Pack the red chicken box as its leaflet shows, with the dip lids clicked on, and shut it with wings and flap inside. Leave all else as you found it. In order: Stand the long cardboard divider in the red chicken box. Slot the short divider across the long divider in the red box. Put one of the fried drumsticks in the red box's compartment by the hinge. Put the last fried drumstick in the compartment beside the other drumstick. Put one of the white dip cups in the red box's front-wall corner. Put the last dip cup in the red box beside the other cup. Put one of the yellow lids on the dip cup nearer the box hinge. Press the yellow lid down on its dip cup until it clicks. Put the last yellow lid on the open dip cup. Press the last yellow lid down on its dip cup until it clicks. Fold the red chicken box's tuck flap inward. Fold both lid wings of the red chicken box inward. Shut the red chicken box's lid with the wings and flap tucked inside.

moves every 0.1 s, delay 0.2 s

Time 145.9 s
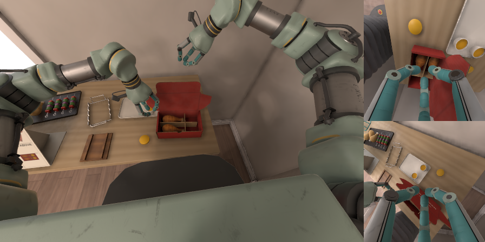C556 R502577381447582521584550520011t500479647i509505647m492505647e589543328 L463612340518598501430512571020t500518647i515491646m484491647e392556303 E492556

B500532476
B500544467
B500554460
B500560455
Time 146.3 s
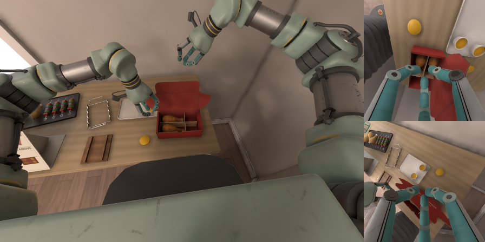C556 R501577381446582521584550520011t500479647i509505647m492505647e586543328 L462611340517599501430511571020t500518647i515491646m484491647e389556302 E492556

B501563453
B501562453
B501559455
B500552460
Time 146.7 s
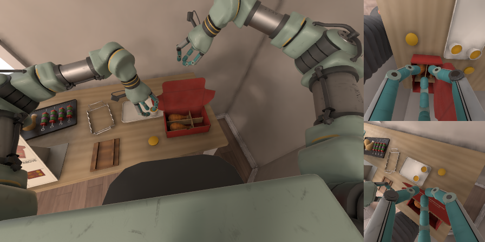C556 R501576381447582521584550521011t500479647i509505647m492505647e589543329 L463612340518598501430512571020t500518647i515491646m484491647e392556303 E492556

B500543468
B500531477
B500518486
hold
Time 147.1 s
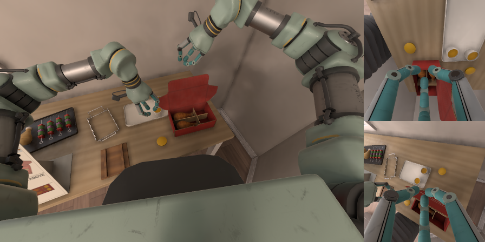C556 R502577381447582521584550520011t500479647i509505647m492505647e590543328 L463612340518598501430512571020t500518647i515491646m484491647e394556303 E492556

hold
hold
hold
hold
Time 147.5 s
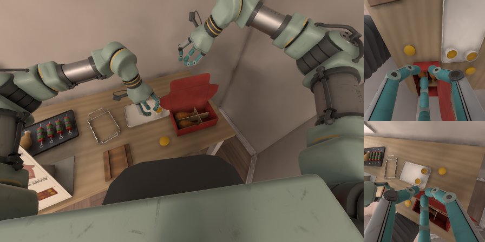C556 R503577381447582521584550520011t500479647i509505647m492505647e591544328 L464612340518598501430512571020t500518647i515491646m484491647e394556303 E492556

hold
hold
hold
hold
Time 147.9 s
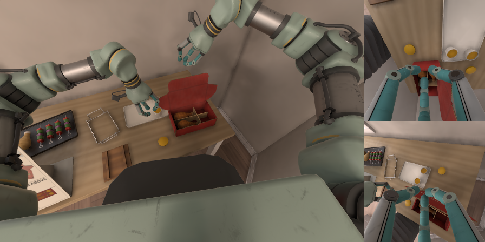C556 R502577381447582521584550520011t500479647i509505647m492505647e589543328 L463611340518598501430512571020t500518647i515491646m484491647e392556303 E492556

hold
hold
hold
hold
